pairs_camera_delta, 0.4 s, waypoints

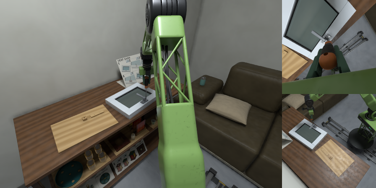R 43 -80 1073, 0 83 56, 99 -10 14, 31. Camera 738, 0 -83 -56

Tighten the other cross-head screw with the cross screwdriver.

rotation rx=+0.0 ry=-30.6 rz=-20.5 grip=-30
